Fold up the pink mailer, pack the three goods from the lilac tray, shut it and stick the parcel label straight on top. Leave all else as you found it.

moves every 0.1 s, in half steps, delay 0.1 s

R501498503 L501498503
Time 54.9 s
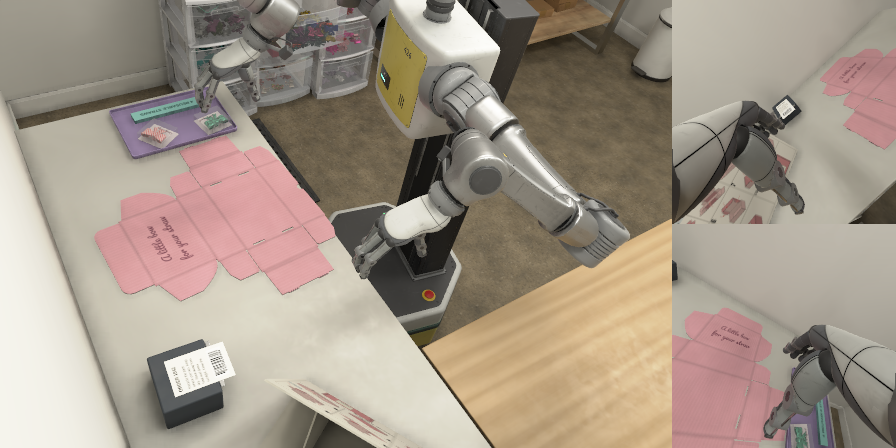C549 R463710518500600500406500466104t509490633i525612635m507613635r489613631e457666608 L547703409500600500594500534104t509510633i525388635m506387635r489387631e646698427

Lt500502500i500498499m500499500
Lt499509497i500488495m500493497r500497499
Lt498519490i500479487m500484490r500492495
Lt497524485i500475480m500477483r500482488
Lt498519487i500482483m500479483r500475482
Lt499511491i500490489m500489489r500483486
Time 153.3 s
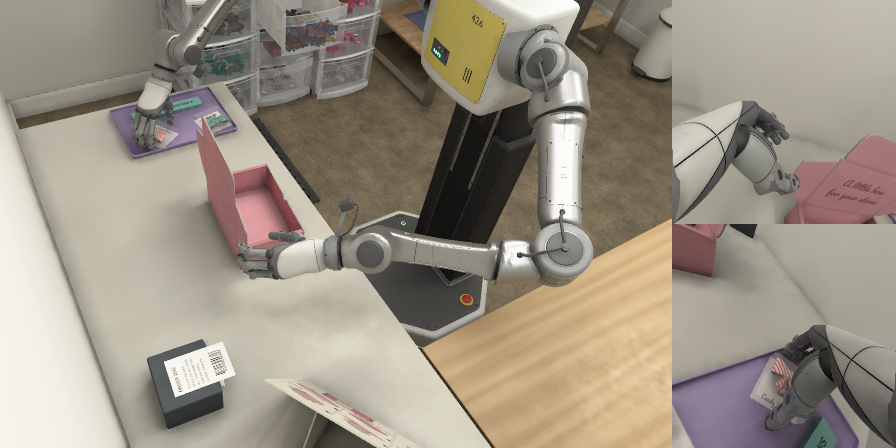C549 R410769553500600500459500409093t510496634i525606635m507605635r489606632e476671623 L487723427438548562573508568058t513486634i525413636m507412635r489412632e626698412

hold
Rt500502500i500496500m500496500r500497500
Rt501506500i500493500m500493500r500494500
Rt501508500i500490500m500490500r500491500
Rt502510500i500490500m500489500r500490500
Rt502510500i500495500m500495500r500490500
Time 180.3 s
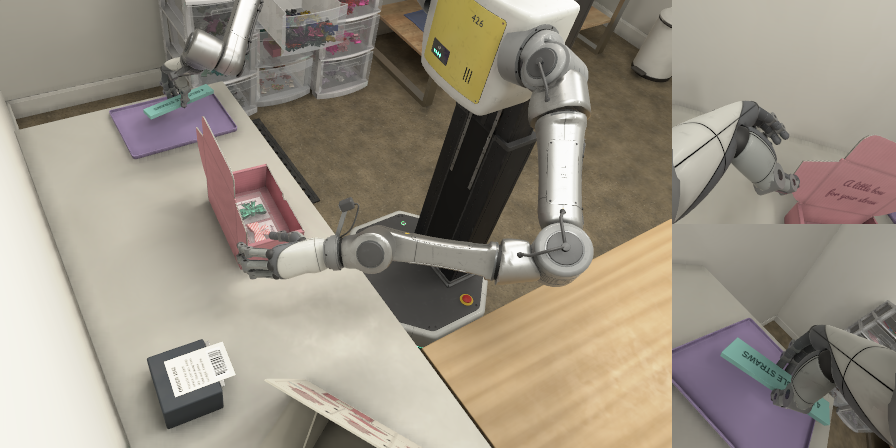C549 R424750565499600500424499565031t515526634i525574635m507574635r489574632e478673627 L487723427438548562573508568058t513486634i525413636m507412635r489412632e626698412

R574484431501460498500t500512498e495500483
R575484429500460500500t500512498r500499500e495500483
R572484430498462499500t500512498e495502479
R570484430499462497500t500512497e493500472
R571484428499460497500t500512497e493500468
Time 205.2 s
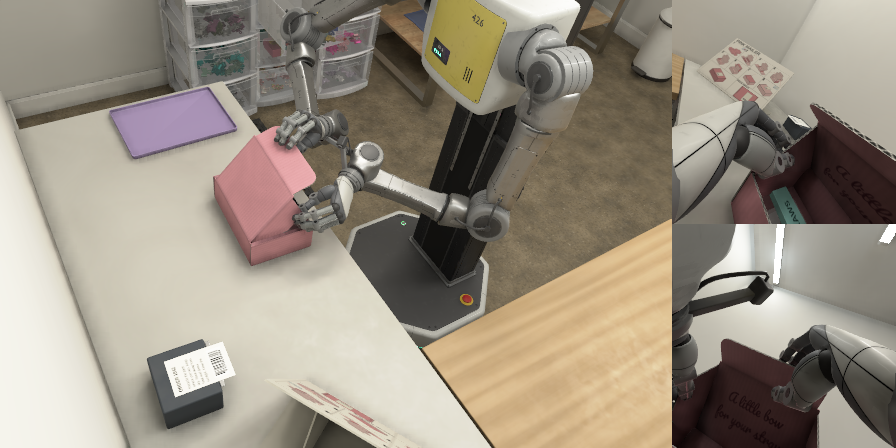C549 R497728502442514420496401486035t515526634i526579634m506576635r489573632e502723625 L506746466411533467471516594000t517458634i525443635m507445635r489451630e624756488

R535490504505504493500t498489499i498509500m500509500r500512500 Lt499475489
R549480507507508488500t499493500i499502501r500511500e524524504 Lt499475489r500499500
R550470508508512484500i500498502e530530498 Lt499475489
R539454504509514480500e531532492 Lt499475489
R517436500510516478500e524528481 Lt499475489r500501500
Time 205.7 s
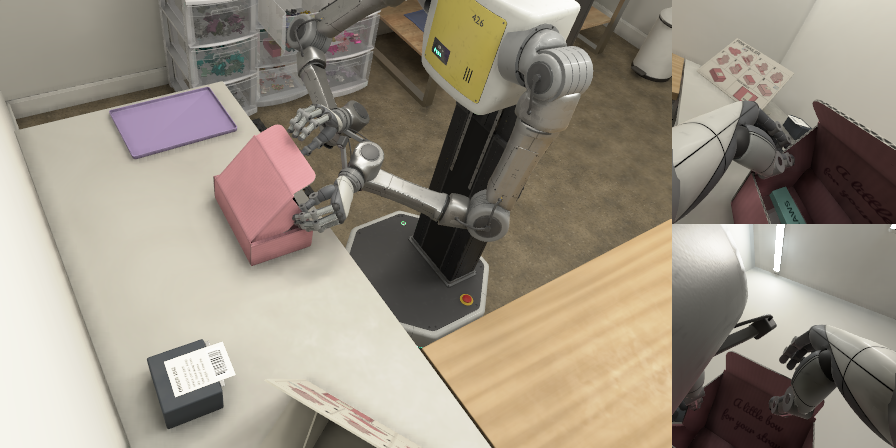C549 R506722503438527426482404480054t513516634i524587636m506585635r489586632e508730625 L506746466411533467471516594000t517458634i525443635m507445635r489451630e624756488

R501424496511516476500e517524466 Lt499475489
R496422494513518477500e512522449 Lt499475489
R488432491513518475500e508520431 Lt499475489r500499500
R476448485514520473500e504516418 Lt499475489
R466470477514520473500e500510417 Lt499475489
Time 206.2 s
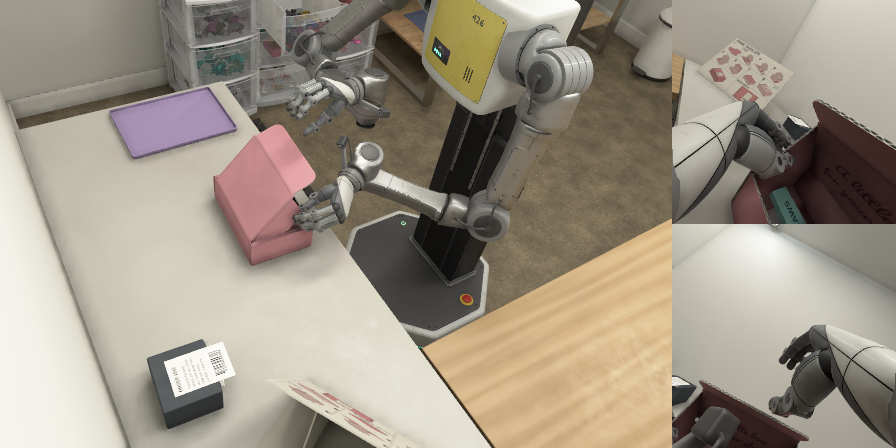C549 R503706502437551441456414474054t513516634i524586636m506585635r489586632e511735611 L506746466411533467471516594000t517458634i525443635m507445635r489451630e624756488

R457490472513520475500e500504423 Lt499475489r500501500
R453504472513518477500e498498435 Lt499475489
R454506475509516480500e495494443 Lt499475489
R466504481507512486500e496494458 Lt499475489r500499500
Lt498475489
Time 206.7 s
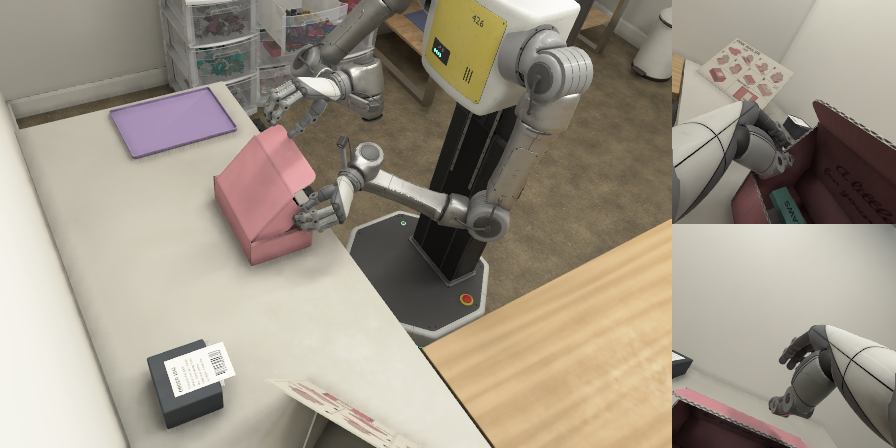C549 R492707496442568456436428472054t513516634i524586636m506585635r489586632e511735595 L506746466411533467471515594000t517458634i525443635m507445635r489452630e624756488

R498498499501504498500 Lt498475489
Lt498475489r500501500
Lt498475489
R502506501 Lt498475489
R504522501500502500500 Lt498475489r500499500
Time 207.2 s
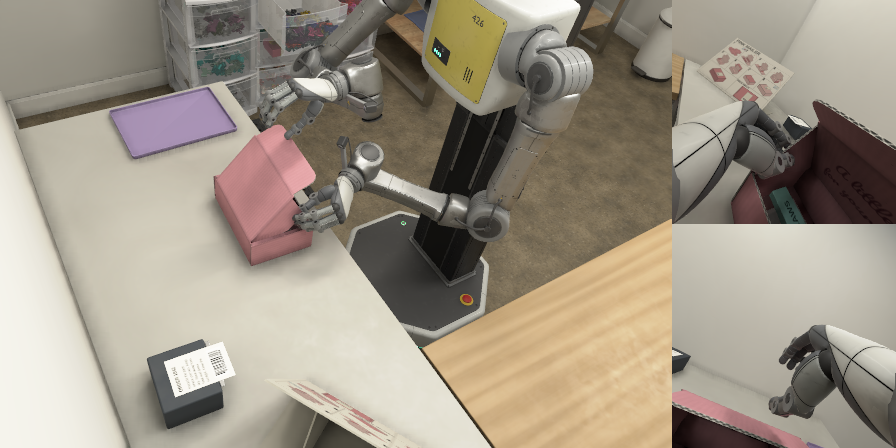C549 R492707495442569457435429473054t513516634i524586636m506585635r489586632e511735594 L506746466411533467471515594000t517458634i525443635m507445635r489452630e624756488

R506536502501504498500 Lt498475489m499506497
R506540500501506496500 Lt498475489
R508536501505504493500e511508506 Lt498475489r500501500
R508536503506500489500 Lt498476489
R506534502508498484500 Lt498475489m500507496
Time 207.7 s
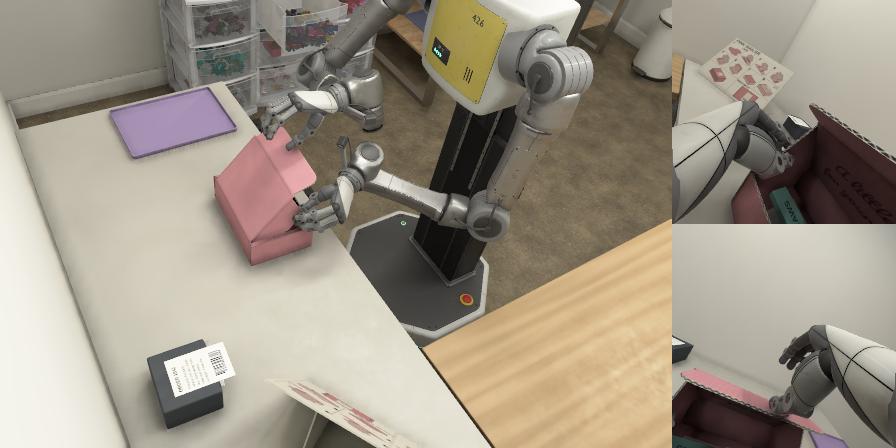C549 R493717496444573461431433473052t513518634i524586636m506585635r489586632e515738596 L506746466411533467471515594000t517458634i525443635m506445635r489451630e624755488

R500534500509498480500 Lt498475489r500499500
R496534499511498481500t499496500 Lt498475489
R493536495511496481500t499494500 Lt498475489m500506497
R489536494512496479500t499493501e495496496 L502496501t498475489r500501500
R486534493513496477500t498491501e490494492 Lt498475489
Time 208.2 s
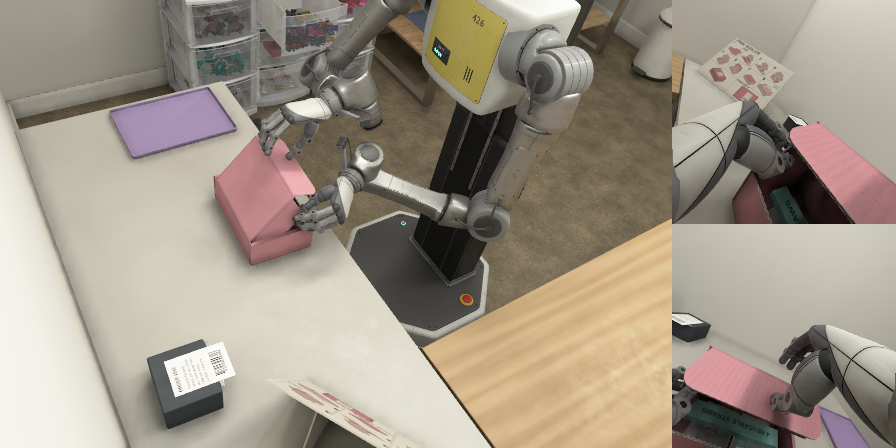C549 R492728495462587468420452464050t513519634i524586636m506585635r489586632e517739595 L506746466411533467471515594000t517458634i525443635m507445635r489451630e624755488

R482532491513498475500t498491501e490494488 Lt498475489
R479530488514498473500 Lt497475489r500499500
R479526486513496475500 Lt497475489
R482522485511496476500t500499500 Lt497475489
R488516487509498482500 Lt497475489r500501500
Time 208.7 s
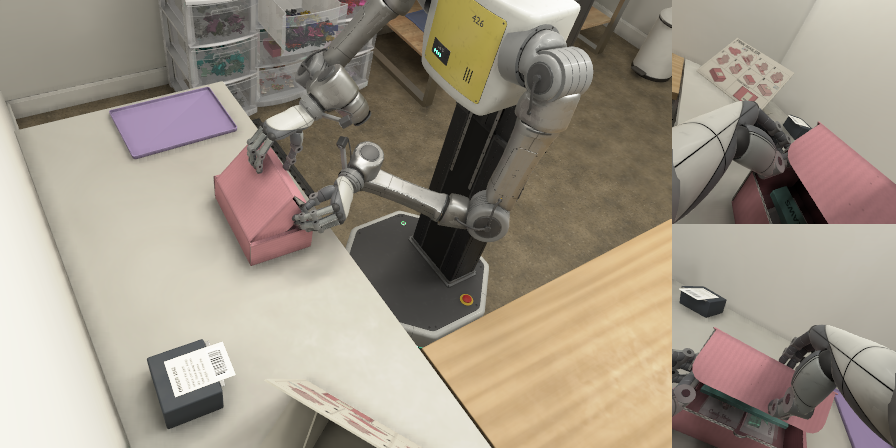C549 R488735492484596478413475458058t512511634i524586636m506585635r489586632e514737590 L506746466411533467471515594000t517458634i525443635m507445635r489451630e624756488

Rt500502500 Lt497475489
Rt500507500i500496500m500498500r500497500 Lt497475489
R502500501t501510499r500494500 Lt497475489r500499500
Rt501509499i500496499 Lt497475489
Rt500508500r500498499 Lt497476489
